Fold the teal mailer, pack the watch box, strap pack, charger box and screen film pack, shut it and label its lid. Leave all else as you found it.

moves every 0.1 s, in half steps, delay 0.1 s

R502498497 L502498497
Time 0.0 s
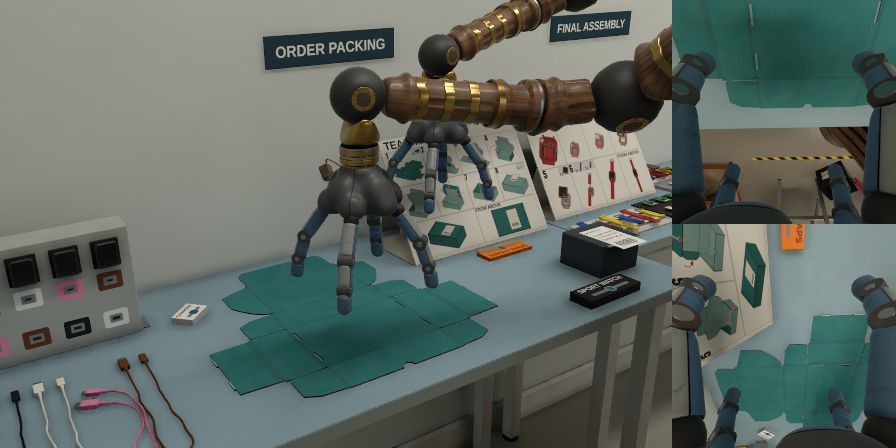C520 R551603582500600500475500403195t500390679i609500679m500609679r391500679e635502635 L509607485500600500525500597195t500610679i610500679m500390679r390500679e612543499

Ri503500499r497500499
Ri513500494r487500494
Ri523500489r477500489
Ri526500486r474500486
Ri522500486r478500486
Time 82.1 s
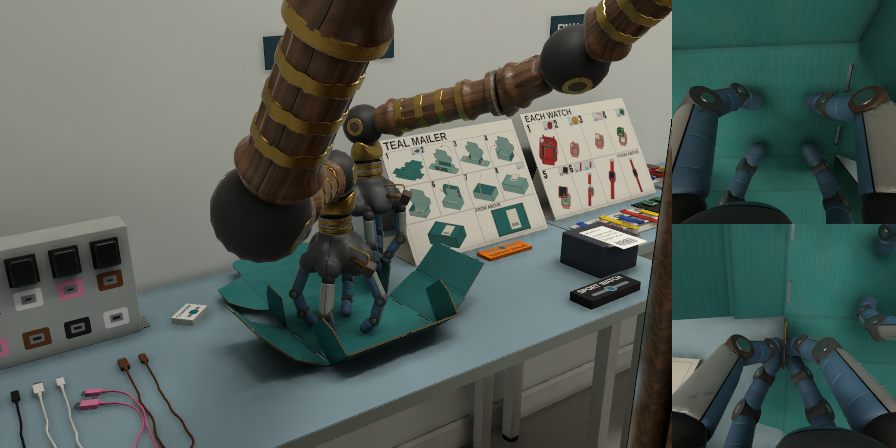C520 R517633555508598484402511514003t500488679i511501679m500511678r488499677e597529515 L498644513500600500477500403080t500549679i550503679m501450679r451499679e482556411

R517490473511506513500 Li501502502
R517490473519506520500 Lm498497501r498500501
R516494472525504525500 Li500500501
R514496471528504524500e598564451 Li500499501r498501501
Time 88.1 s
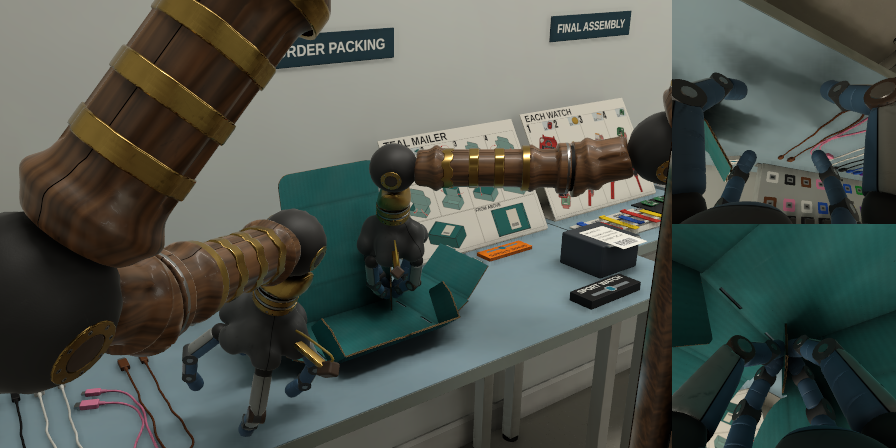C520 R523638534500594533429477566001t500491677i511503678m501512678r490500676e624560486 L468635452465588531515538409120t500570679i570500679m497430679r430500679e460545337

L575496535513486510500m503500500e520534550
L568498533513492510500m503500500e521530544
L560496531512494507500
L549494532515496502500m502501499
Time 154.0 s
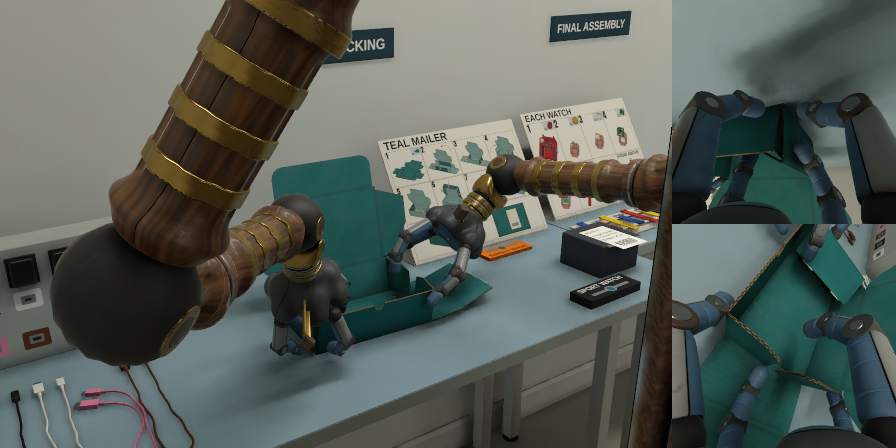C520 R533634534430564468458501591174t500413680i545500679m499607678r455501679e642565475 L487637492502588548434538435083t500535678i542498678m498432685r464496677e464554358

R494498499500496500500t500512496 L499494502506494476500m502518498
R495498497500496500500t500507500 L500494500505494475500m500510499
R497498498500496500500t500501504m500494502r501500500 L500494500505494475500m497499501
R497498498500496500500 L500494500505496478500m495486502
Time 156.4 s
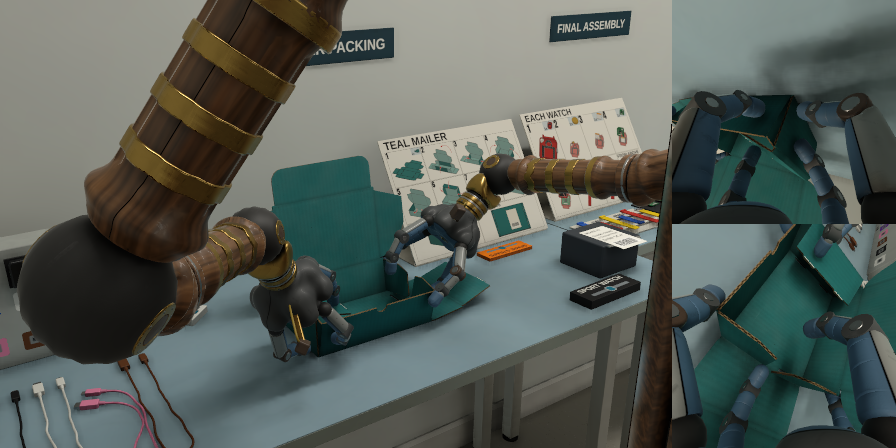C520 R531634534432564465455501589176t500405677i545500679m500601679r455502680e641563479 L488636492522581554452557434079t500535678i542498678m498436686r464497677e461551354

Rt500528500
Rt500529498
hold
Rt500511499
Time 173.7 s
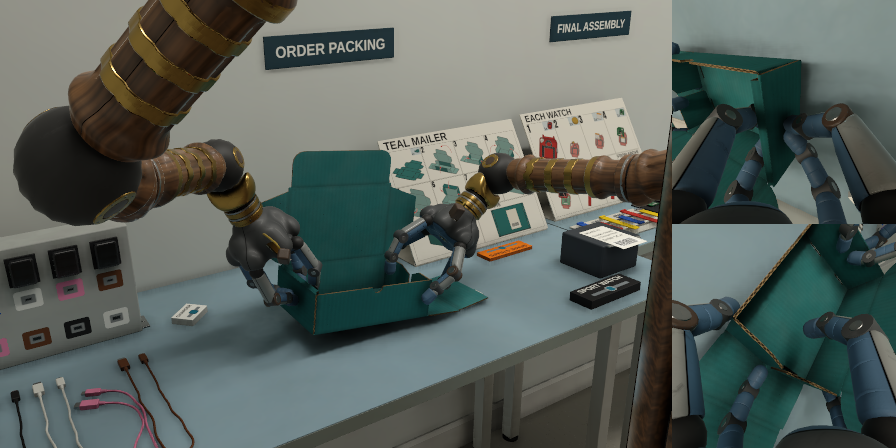C520 R530634534432564464454501589153t500420679i545500679m501592680r454501679e641563479 L479627507535591523478532408017t500513673i521496676m503476675r490504668e445536389

L503510499495498509500t501489493i472509480m496525483r499491503
L504516500493498512500t500491495i475508483m497523485r497490504
Rt500501500 L505522498493500512500t500492495i477508484m498522485r496490504
L505522498493500512500t500492495i478507485m499519487
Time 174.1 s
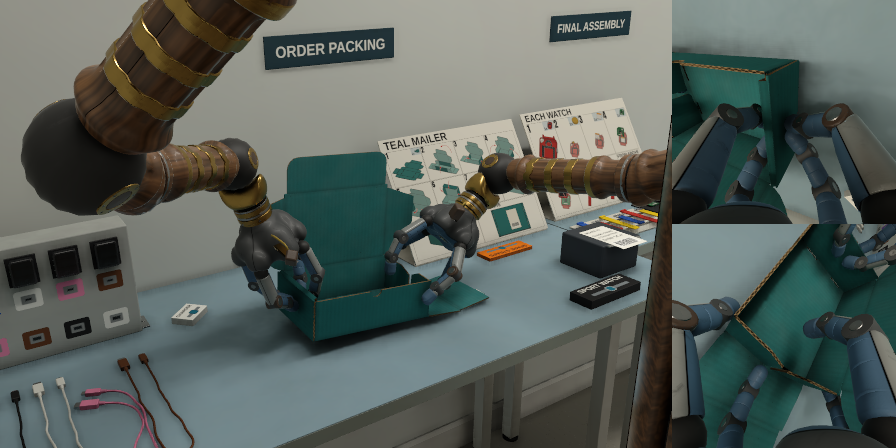C520 R530634534432564465454501589153t500420679i545500679m501592680r454501679e641563479 L479630507527594519476525406016t500514674i520498676m501478674r488504671e445535393

Rt500502500 L507520499494500515500t500492495i480507487m498516490r499491502
Rt500504500 L506518501494500515500i482506489m498513492
L506516501492498514500i484506490m498511493r502493499
Rt500506500 L506514501490498517500i485506491m498510495r503494499
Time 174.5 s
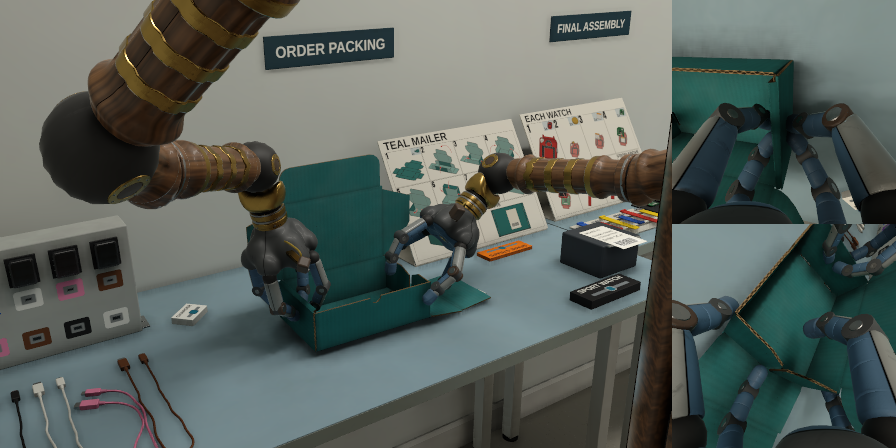C520 R530634534432564464454501589153t500419679i545500679m500592680r454501679e641563479 L479635507516598513474517405013t500514674i518499674m501481672r485502674e447534399

L506514501489498519500m497509495e511486547
L507514499489500519500i486506492m497508496r502496499
Rt500501500 L506514501492500518500
Rt500502500 L504514500495500513500t500491494i488505493m497505497r501497499
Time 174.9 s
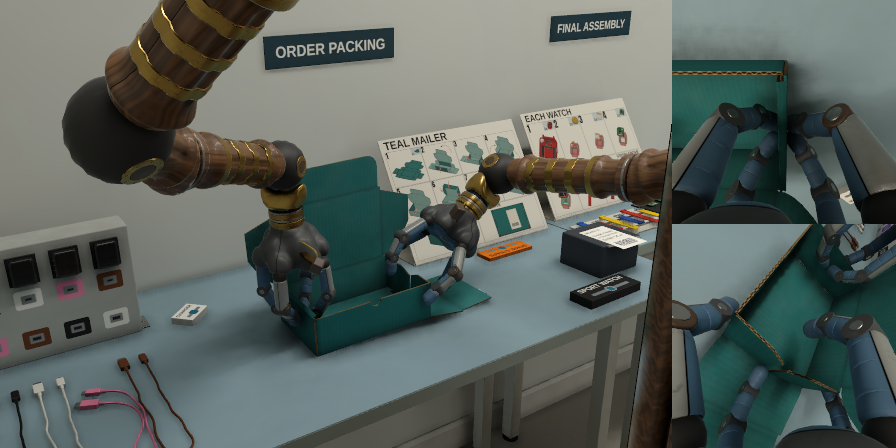C520 R531634534432564465454500589153t500419679i545500679m500592680r453501679e641563480 L480637507502600505473506404012t500515674i517500673m501483671r485501674e449532408

Rt500503500 Lt500494497i488500494m499505498r509499494
Rt500504500
L503512499
R501498498t500505501 Li489503494m497505498r506498496
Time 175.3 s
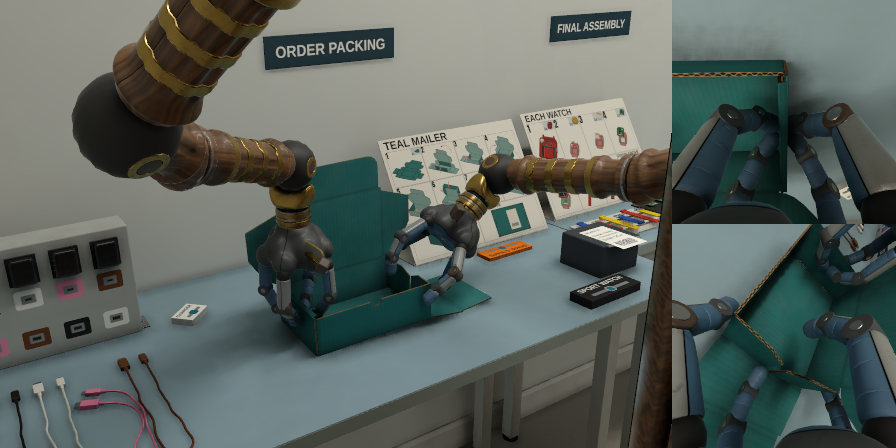C520 R530634534432564464454501589153t500419679i545500679m499592680r453501680e641563480 L480638507498600504472503404011t500514673i516498673m502484671r486502672e450531411

L505516498496498507500
L508522498493498512500i490504495
Rt500501499 L510526499490498515500i490503495m497504498r507498496
L510530499490498515500
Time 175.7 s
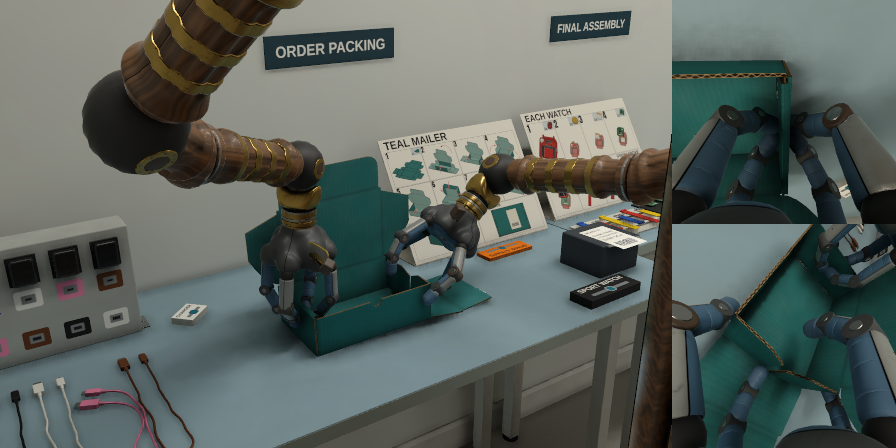C520 R531634534432564464454501589153t500420679i545500679m499592680r453501680e641563480 L480639507492600500473498404011t500514673i515496672m503484671r487502671e451531414

Rt500502498 L510528499492500514500
Rt500504499 L508524498496500511500
Rt500505500
Rt500506502 L506518497
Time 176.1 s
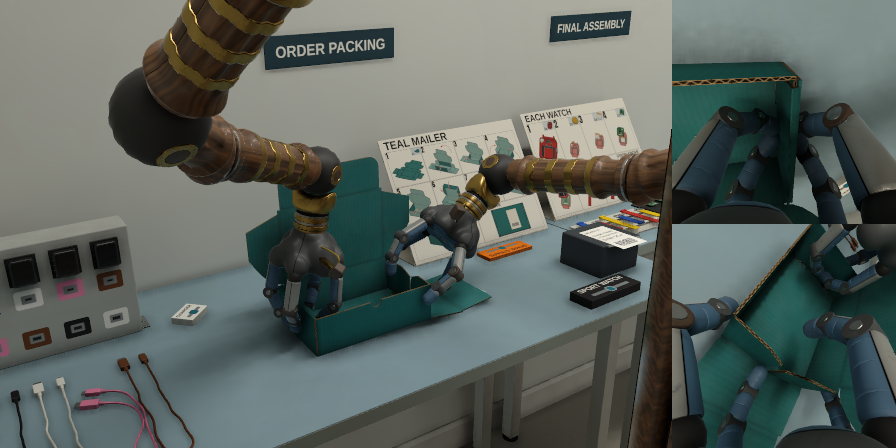C520 R530634534432564464454501589153t500419678i545500679m499592680r452501680e641563480 L480641507483598495474491404012t500515674i514495672m503484670r487504671e456531421

hold
L506516497
Rt500501500
Rt500502499r502500500 Lt500506499i504500500m500496500r496500500
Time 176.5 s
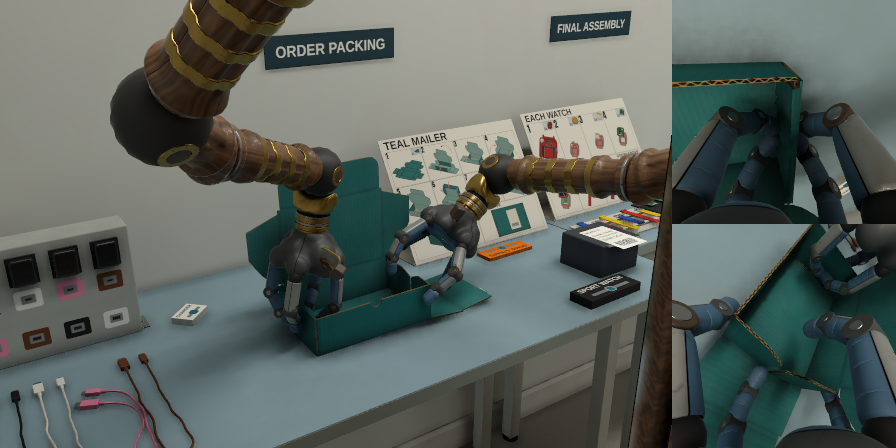C520 R531634534432564464454501589153t500419679i545500679m498592680r452501680e641563480 L480641507483598495474491404012t500515674i514495672m503484670r487504671e456531422

Rr505501500 Lt500506500i504503500m498496500r496498500
Rt500504499r505501499 Lt500507500i504505500m498496500r496496500
Rt500505500r502501500 Lt500507500i504506500m499496500r496494500
Rt500506501r502500500 Lt500507500i504506500m500496500r496494500
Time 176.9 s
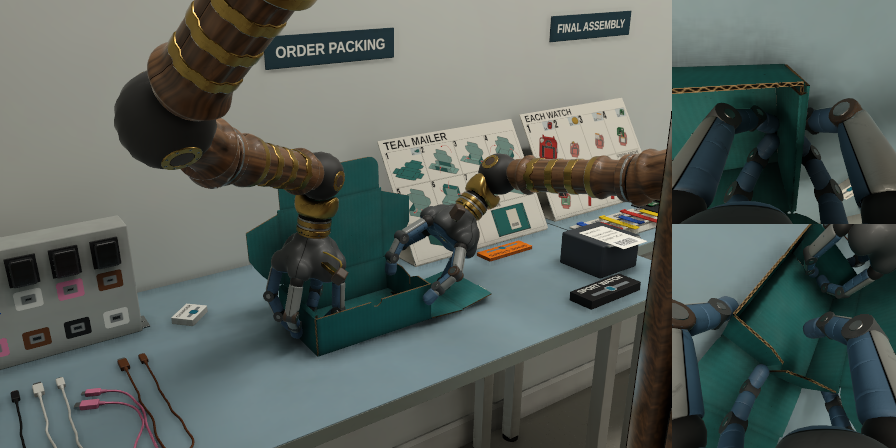C520 R531634535432564464454501589153t500419678i545500679m499592680r457502679e641563480 L481643508483598495474491404024t500523674i519498672m501480670r482503671e457532422

Lt500508501i504504500m500496500r496494500
Lt500510503i504501500m500496500r496496500
hold
hold
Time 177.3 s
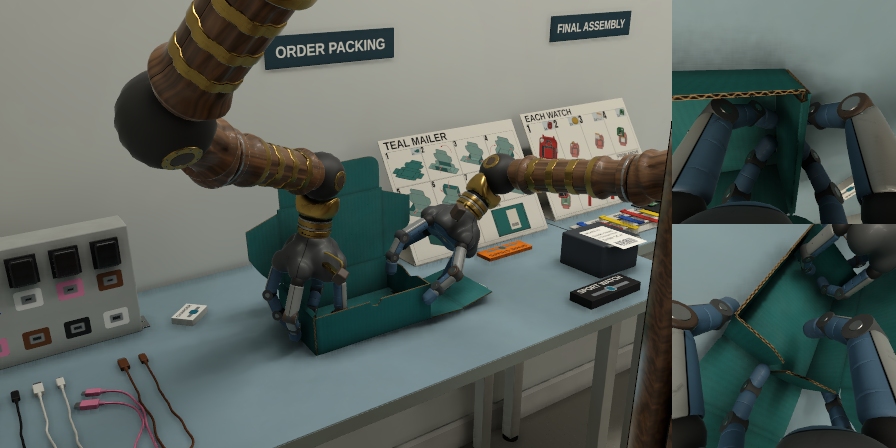C520 R531634534432564464455501589153t500420679i545500679m499592680r458502679e641563479 L481643507483598495474491404038t500533676i523500672m501475670r477499672e457532422

Lt500506500i504496499m500496499r496505499
Lt500505500i504494499m500496499r496506499
Li504494499m500496499r496506499
Li504498499m500496499r496502499
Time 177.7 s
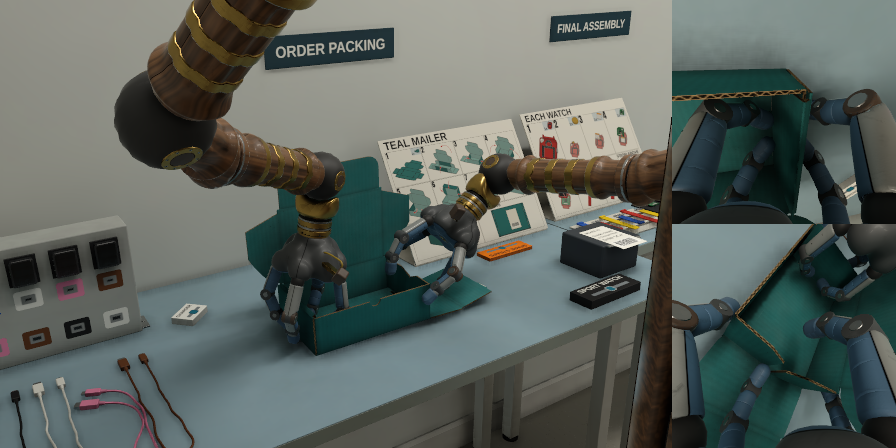C520 R531634534432564464454501589153t500420679i545500679m499592680r458502679e641563479 L481643507483598495474491404049t500540676i527495671m502471669r473504671e457532422

Li504502499m500496499r495499500
Li505503500m499496499r495498501
Li506503501m498495500r494498502
Li506502501m498494501r494499501
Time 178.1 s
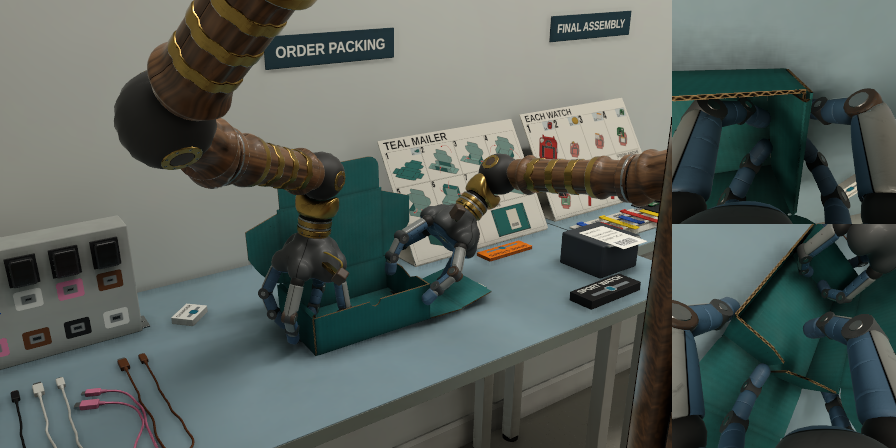C520 R530634534432564464454501589153t500420679i545500679m499592680r458502679e641563479 L481643507483598495474491404053t500540676i532496670m502467668r468503671e457532422

Li512501502m498487503r488500502
L500494500505500491500i513500502m499485504r488500501
L501486503512500479500i513500501m500484504r490500501
L499482502516502472500i508500501m501484503e472504452
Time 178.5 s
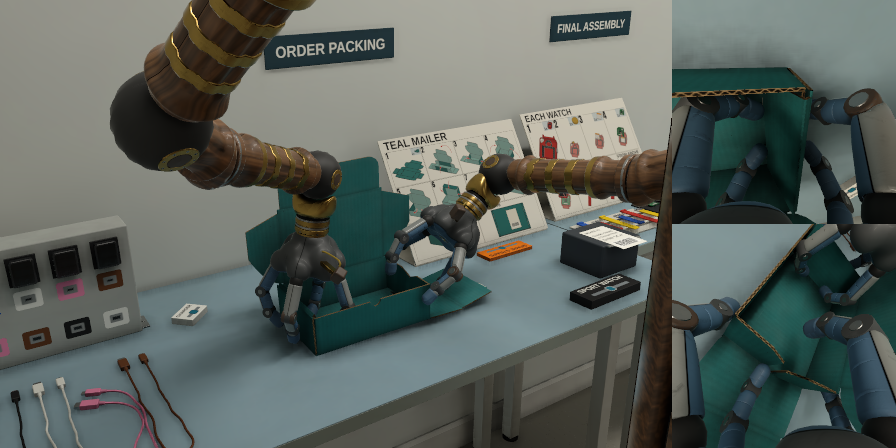C520 R531634535432564464454501589153t500420679i545500679m499592680r458502679e641563479 L481642508488599498474494404067t500540676i544497672m501454671r457502673e456532420

L498484499517502470500i503500500m502486501e475506450
L498486499517500470500i498501500m502496500e481510448
L498486499517500470500i494502500m501507499
L497486498517502470500i491502499m499511498
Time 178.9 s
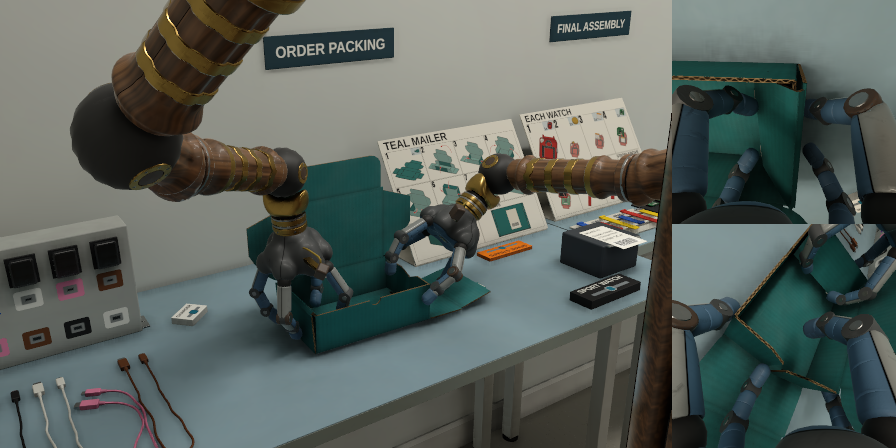C520 R530634534432564464454501589153t500420679i545500679m500592680r458501679e641563479 L482639509509599509474511404080t500540676i550497673m503441673r453502673e450534409

L497486496517502470500i489503498m499509498
L496482495516502472500i489502497m499505499
L491478495515500474500t500500501i490503496
L490474494515500474500i492503495
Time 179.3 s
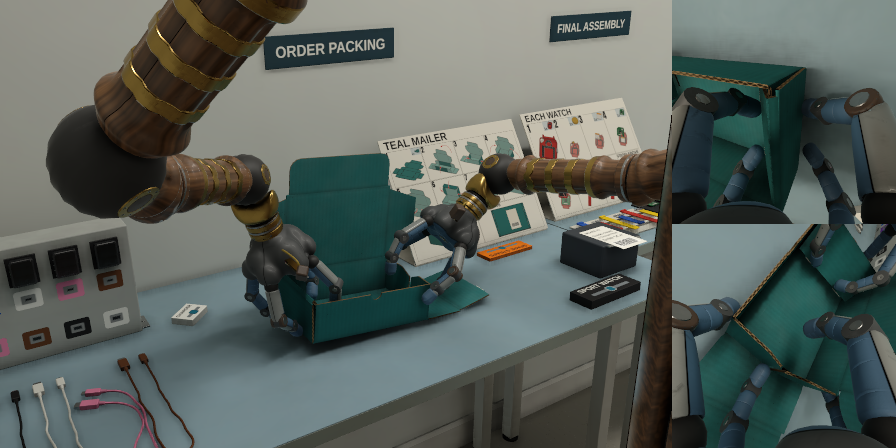C520 R531634534432564464454501589153t500420679i545500679m500592680r458501679e641563479 L482636509529594520476527407071t500541677i543498673m502451671r453502673e449537397

L487470490514502476500t500498500i499501496m500501500
L485468490513502477500t500497499i506500498
L487470490513500477500t500499500i509499504m500501502r500499502e501508473
L494472494511500481500t500501500i505499504
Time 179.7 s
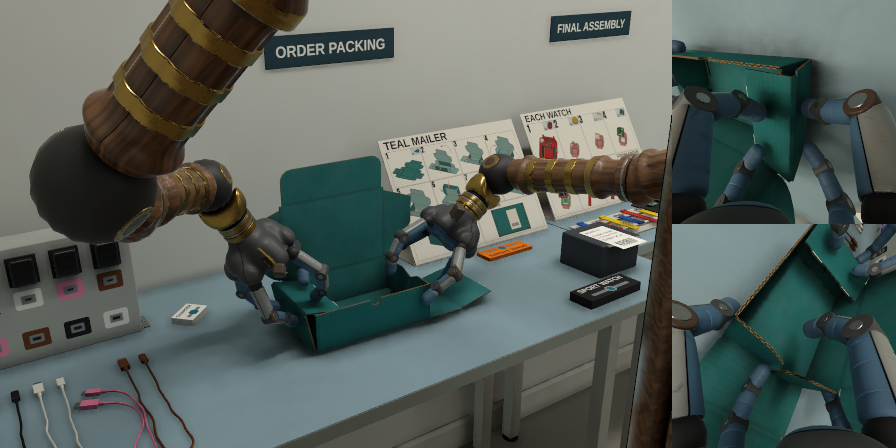C520 R531634534432564464454501589153t500420679i545500679m499592680r458501679e641563480 L479630507545585529482540410069t500540677i542499669m502452671r453502673e449540387

L497474498508500486500t500502500i502499504
L501484498505500491500
Lt500501499
L503498499t500500499
